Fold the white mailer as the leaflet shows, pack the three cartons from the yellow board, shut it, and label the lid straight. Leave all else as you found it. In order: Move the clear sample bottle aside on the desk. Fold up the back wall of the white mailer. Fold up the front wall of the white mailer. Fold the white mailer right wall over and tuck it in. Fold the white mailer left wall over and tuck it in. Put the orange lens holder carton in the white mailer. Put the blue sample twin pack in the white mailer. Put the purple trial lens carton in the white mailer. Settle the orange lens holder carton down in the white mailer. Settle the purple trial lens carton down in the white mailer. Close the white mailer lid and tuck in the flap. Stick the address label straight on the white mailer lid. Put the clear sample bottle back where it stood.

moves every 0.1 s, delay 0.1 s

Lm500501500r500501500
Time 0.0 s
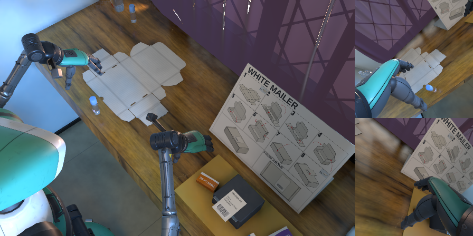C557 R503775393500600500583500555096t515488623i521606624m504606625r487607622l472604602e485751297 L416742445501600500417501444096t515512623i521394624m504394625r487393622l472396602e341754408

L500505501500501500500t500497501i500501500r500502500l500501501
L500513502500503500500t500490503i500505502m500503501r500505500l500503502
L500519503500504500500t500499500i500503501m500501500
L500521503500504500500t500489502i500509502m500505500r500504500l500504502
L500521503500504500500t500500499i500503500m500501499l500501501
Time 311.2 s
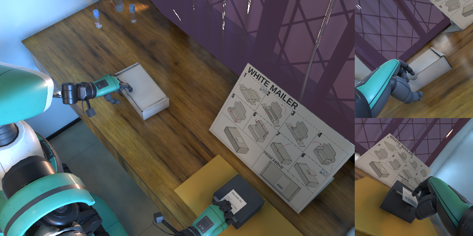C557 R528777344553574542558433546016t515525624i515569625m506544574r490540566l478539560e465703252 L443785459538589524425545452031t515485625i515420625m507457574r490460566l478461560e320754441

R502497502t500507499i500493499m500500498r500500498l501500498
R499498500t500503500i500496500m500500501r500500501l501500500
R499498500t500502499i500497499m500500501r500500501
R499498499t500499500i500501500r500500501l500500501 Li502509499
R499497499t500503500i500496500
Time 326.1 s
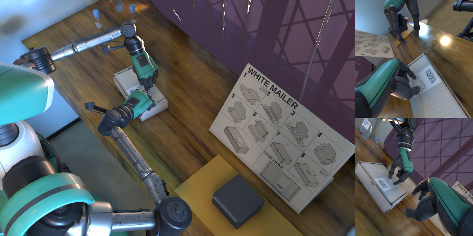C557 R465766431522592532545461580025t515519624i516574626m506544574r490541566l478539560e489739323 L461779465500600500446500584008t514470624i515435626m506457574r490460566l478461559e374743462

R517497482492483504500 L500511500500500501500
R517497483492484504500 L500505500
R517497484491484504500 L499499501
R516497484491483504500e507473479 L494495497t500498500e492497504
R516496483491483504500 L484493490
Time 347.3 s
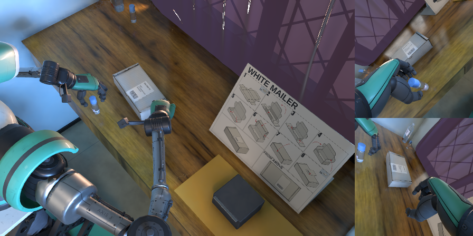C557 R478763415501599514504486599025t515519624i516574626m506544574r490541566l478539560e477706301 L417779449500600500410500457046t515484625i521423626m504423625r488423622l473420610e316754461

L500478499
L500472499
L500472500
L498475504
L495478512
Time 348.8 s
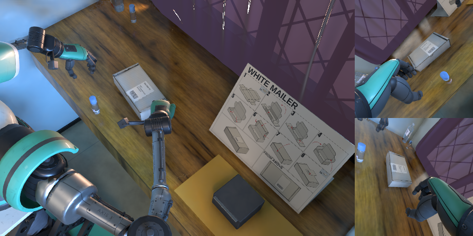C557 R478764415501599514504486599025t515519624i516574626m506544574r490541566l478539560e477706301 L409760467500600500410500457046t515484625i521423626m504423625r488423622l473420610e308744467

hold
hold
hold
hold
hold
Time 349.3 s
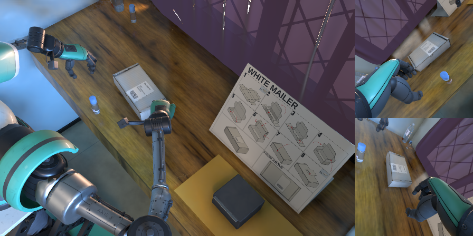C557 R478764415501599514504486599025t515519624i516574626m506544574r490541566l478539560e477706301 L409760467500600500410500457046t515484625i521423626m504423625r488423622l473420610e309744467

hold
hold
hold
hold
hold
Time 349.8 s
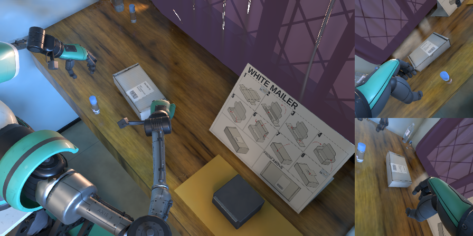C557 R478763415501599514504486599025t515519624i516574626m506544574r490541566l478539560e477706301 L409760467500600500410500457046t515484625i521423626m504423625r488423622l473420610e309744467

done
